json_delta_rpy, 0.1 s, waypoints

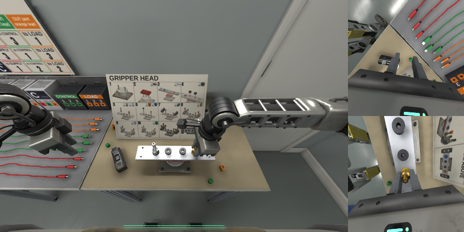R 311 -82 943, -1 17 -98, 100 7 0, 21. L 301 350 990, 0 0 -100, 84 54 0, 34. Base. Head 0 49. Camera 118 0 1360, 66 0 -75, 0 -100 0

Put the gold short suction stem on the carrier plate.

{"right": {"position": {"x": 0.0, "y": -0.7, "z": -0.7}, "rotation": {"roll": 0.2, "pitch": 0.1, "yaw": -0.2}, "grip": 0.00}, "left": {"position": {"x": 0.5, "y": -0.2, "z": -0.2}}, "head": {"pan": -0.1, "tilt": -0.8}}
